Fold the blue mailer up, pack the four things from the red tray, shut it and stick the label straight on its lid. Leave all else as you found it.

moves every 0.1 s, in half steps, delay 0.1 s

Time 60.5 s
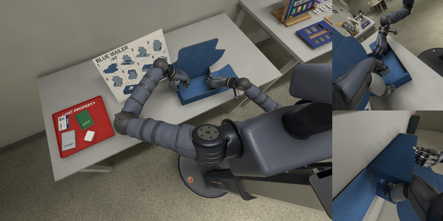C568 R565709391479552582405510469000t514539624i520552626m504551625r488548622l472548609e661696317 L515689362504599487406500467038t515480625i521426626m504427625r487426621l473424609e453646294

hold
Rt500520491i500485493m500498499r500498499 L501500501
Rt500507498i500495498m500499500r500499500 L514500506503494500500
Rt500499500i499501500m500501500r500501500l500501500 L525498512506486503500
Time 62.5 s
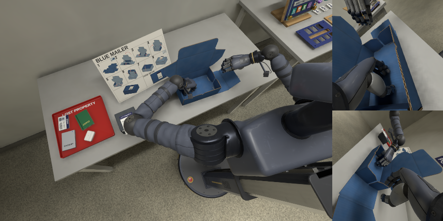C568 R592687391477593527405484474030t515524624i521570626m504569625r487570622l472572609e680675340 L531714369500600500418500442039t515481625i521427626m504427625r487426621l473424609e460658296

R613514528481512474500
R613512528482510473500e542462498
R615512528484510474500
R614512527482510476500 L499508499500500500500
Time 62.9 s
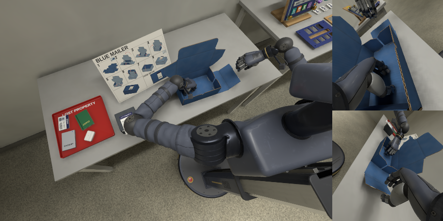C568 R618689397496599516401499483030t515524624i521570626m504569625r487570622l472572609e690666339 L531714369500600500418500442039t515480625i521427626m504427625r487426621l473424609e459658296

R607512525482510476500 Lt500498500
R596512525485510478500
R579510522488508481500 Li501500500
R562508516490506484500
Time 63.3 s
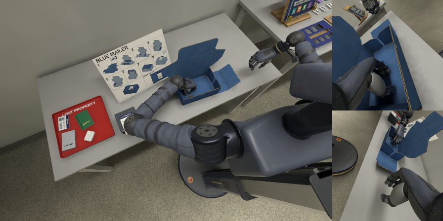C568 R639692401512599504401512490030t515524624i521570626m504569625r487570622l472572609e695659339 L531714369500600500418500442039t515480625i521426626m504427625r487426621l473424609e459658296

R534504509495504491500
R511502503
Li500501499
Lt499498499
Li500501500
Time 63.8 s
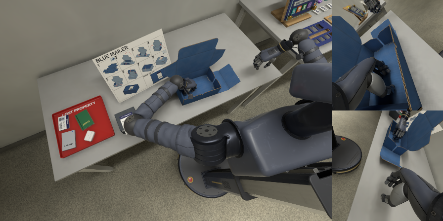C568 R644692402515599501402515491030t515524624i521570626m504569625r487570622l472572609e695658340 L531715369500600500418500442038t515480624i521427625m504427625r487426621l473424609e459658296

Lt499498500i500499501
R497500500
Lt500496500i499500500m500501500
Lt500492499i499503500m500502500
R499502501
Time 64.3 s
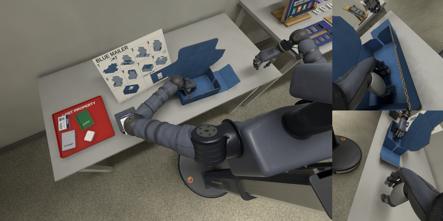C568 R643692401515599502402516491030t515524624i521570626m504569625r487570622l472572609e695658340 L531714369500600500418500442034t515477624i521428625m504428625r487426621l473424609e459658296

Lt500495500i500502500
Lt500501500m500499500
Rt504502500i500504500m500501501 Li500499500
Rt527514498i501521500m499514504r500505501l500501500
Rt546534486i504551490m499540503r499524502l497509500
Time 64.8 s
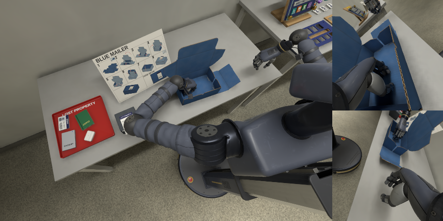C568 R643693402515599502402515491031t519525625i521573626m504570626r487570622l472572609e695658340 L531715369500600501418501442031t515474623i521430625m504428625r487426621l473424609e459658296

Rt545551469i505560477m500568487r497553492l492527494
Rt520559457i504543477m501563476r496562478l489541483
Rt494549462i502520485m501539476r497542479l492537478
Rt485528479i501509492
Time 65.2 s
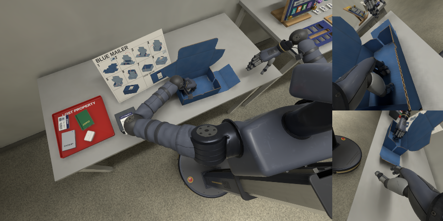C568 R643693402515599502402515491039t571585587i526636605m504644612r484632610l463608599e695658340 L531715369500600501418501442031t515474623i521430625m504428625r487426621l473424609e459658296

Ri501506493m500506494r499508492l499509491
Rm500503497
R496514498500500503500t498501500l499502498 Lt500502501
R489542497500500508500i500501499 Lt500503501i500498500
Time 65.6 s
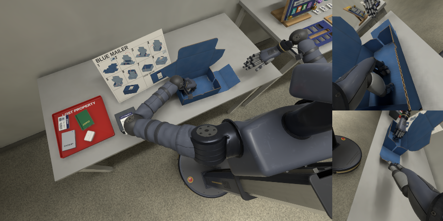C568 R643693402515599502402515491029t556604574i527643597m504653602r482644598l460622586e695659339 L531715369500600501418501442031t515474623i521430625m504428625r487426621l473424609e459658296

R483564494498500513500t501500500
R480570494498500513500t499500500
R480568494498500513500 Lt500504500
R482568493500500514500t497501500 Lm500499500
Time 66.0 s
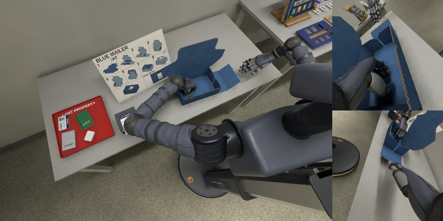C568 R639706400507600501401507491030t557603574i527644597m504654602r482644598l460623585e693665336 L531715369500600500418500442031t515474624i521429625m504428625r487426621l473424609e459658296

R468562487500500511500t500500501 Lt500504501
R445550480500500506500t500500501
R433534476t502499500
R437520477
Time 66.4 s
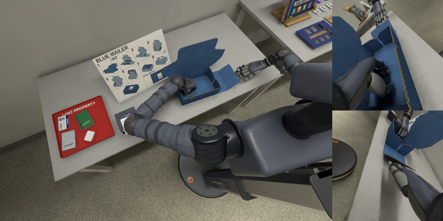C568 R630718397500600500400500491030t556604575i527644597m504654602r482644598l460623585e689671333 L531715369500600500418500442033t515475624i521428625m504427625r487426621l473424609e459658296

R449506482499500501500t500500499
R463492488500500503500
R472478491500500506500m500501498
R476470490500500508500m500501498
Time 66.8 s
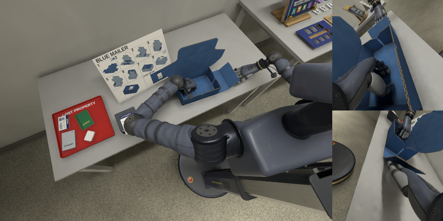C568 R621718394499600500400499491029t556604574i526643598m504652604r482644598l460623585e687673333 L531715369500600500418500442033t515476624i521428625m504427625r487426621l473424609e460658296

R473464492498496513500m501501498
R465462495498492516500m501503497 Lt500502500i500499500
R455464496498488518500m501503497
R446470496497482520500m502504496 Lt501502500
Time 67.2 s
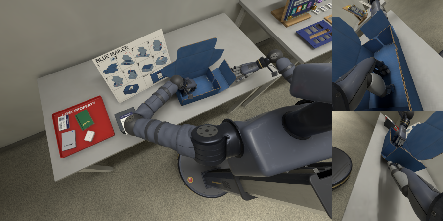C568 R615711392490599499401490488028t556604574i527643597m503651605r482644598l460623585e685674335 L531715369500600500418500442037t514479624i521428625m504427625r487426621l473424609e460658296

R438476496495480518500m502504496
R431482494495480515500m502504496 Li500499501
R460490499497486508500m502503496
R511498512500492500500m502504494 Lt501501501i501498501
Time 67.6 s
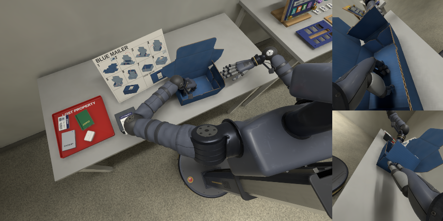C568 R601706391478597494406477476030t556604574i527644597m504653603r482644598l460623585e677677340 L531715369500600500418500442038t515480624i521428625m504427625r487426621l473424609e460658296

R552506520503498494500m501502497
R567514521503504492500m501502497 Lt501501501
R562500518502504490500m500503495 Li500498500
R546466517502502490500m499502496 L500508497
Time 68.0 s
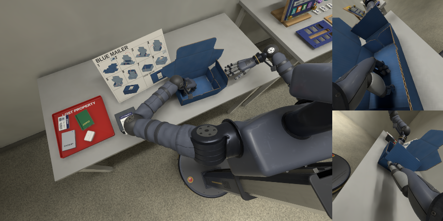C568 R612708395482598495405482475029t556604574i527644597m506653603r482644598l460623585e682674339 L531714369500600500418500442038t515480625i521427626m504427625r487426621l473424609e459658296

R528454512503502492500m499502497
R513474505
R501494501m499502498
hold
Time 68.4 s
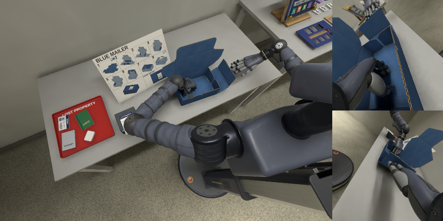C568 R617701396486599497404486476029t556604574i527644597m505652604r482644598l460623585e684670341 L531714369500600500418500442038t515480625i521426626m504427625r487426621l473424609e460658296

hold
Rm500502497 Lt502501500
Rm500502497 Li499500500
Rt505497502i500497503m500501498
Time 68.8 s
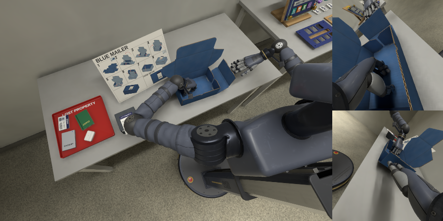C568 R617701396487599497404486476029t556604574i527644597m504653603r482644598l460623585e684670341 L531714369500600500418500442038t515480625i521426626m504427625r487426621l473424609e460658296

Rt521476515i498489511m500495504r501497503l501499501
R500500500t519447534i496475521m500482514r502488511l503497505
Rt491421545i495468523m500467519r503480516l506492509
Rt446411535i497477514m500465514r504475516l509485514
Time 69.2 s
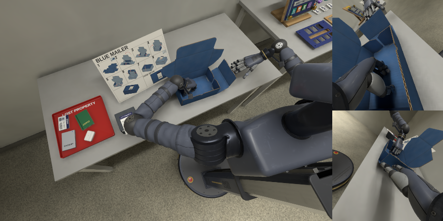C568 R617701396487599497404486476049t577568598i524626614m504639616r484636606l462621588e684670341 L531714369500600500418500442039t515480624i521426625m504427625r487426621l473424609e460658296

Rt447437516i498486506l509485512
Rt462467500i499495502m500489501r502484507 Li500501500
Rt485486497m500494500r501490504l502496503
Rt492494498l501499501 Li501501500
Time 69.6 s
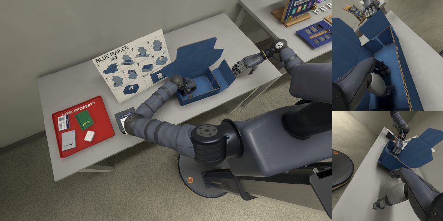C568 R617701396487599497404486476096t520492624i521606624m504609625r487611620l471605602e684670341 L531714369500600500418500442039t515480624i521426625m504427625r487426621l473424609e460658296

hold
R490498498498496504500t498510501i500490501m500495500r500494500l501496502
R455490485494488520500t500517501i500483501m500488500r500487500l500491505 Lt502500500
R419480470489480532500t500516501i500485501m500488500r500488500
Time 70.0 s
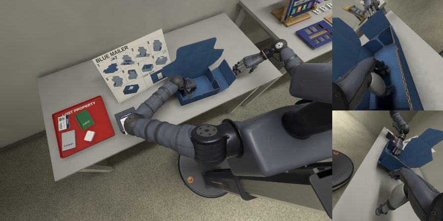C568 R616701396484599496405483474092t515494624i521599625m504603625r488603622l472602604e682672341 L531714369500600500418500442038t515480624i521427625m504427625r487426621l473424609e460658296

R402468464491486531500t500513500i500487500m500488500r500488500l500494503
R403460465492494521500t500514500i500487500m500488500r500488500l501490503
R414468468494500517500t500513500i500488500m500488500r500488500l501489502 Lt502499500
R426482471494500517500t500505500i500495500m500488500r500488500l500489501
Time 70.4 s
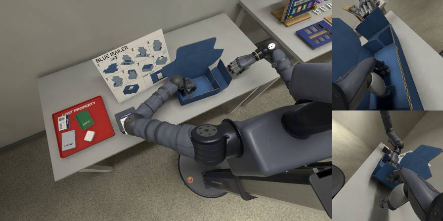C568 R595693388466593487413464468055t515513624i521580625m504586625r488586622l473590609e673677343 L531714369500600500418500442039t515480624i521427625m504427625r487426621l473424609e460658296

R434496474491500520500t500502500i500495500m500490500r500489500l500489500 Li499501500
R437504477492500521500t500502500m500495500r500495500l500495500
R442510480494500520500m500497500r500497500l500495500
R448512480494500517500t500499500m499500500
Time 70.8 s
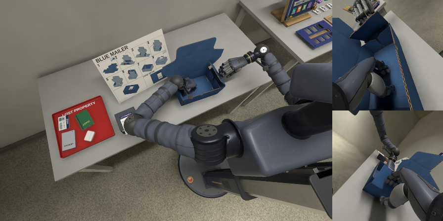C568 R581692383453587483419450470041t515518624i521573625m504575625r488575622l473578609e665683341 L531714369500600500418500442038t515480624i521427625m504427625r487426621l473424609e460658296

R454512483496500510500t500507499i500496500m500497500l500498500
R458514488t501516497i500491499m500495499 Lt502499500
R461518493503502492500t501522495i500489498m500494499
R465522498506502483500t500495501i500504500m500502500
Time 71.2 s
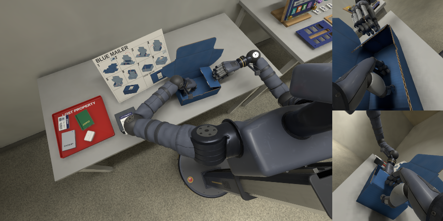C568 R571695380448583481422445472025t516528623i521567625m504570624r488574622l472576609e660686340 L531714369500600501418500442038t515480624i521427625m504427625r487426621l473424609e459658296

R476520498509500478500t499490502i500508501m500504501 Lt502497500
R484522498511500471500t499487502i500509501 Li501498500
R492518500512500466500t499493501
R496518498514500465500t500499500i501500500 Lt501497500
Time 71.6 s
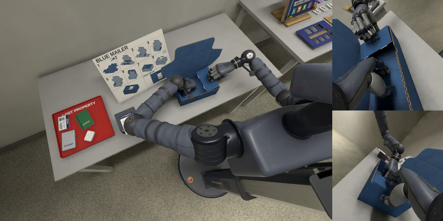C568 R567699379464592487413462469040t515519624i521575625m504574625r488574622l472576609e658683345 L530715369500600500418500442038t516480624i521428625m504427625r487426621l473424609e459658296

R497520500514500465500t500502500i500498500 Li500498500
R499524501512500463500
R497526500512500463500t500503500r500496500l500497500 Lt500497500
R497530500514500465500t501508499i500497500m500498500r500495500l500495500
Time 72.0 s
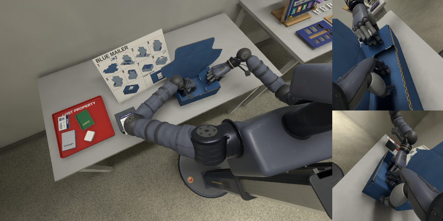C568 R568703380490599496407489466040t515519624i521574625m504574625r488574622l472576609e655679350 L530715368500600500418500442038t516480624i521427625m504427625r487426621l473424609e459658296

R497530500512500469500t500501500i500499500m500499500r500501500l500501500
R496528501511500473500
R496522501508500479500 Lt500498500
R499516501505500485500t500498500
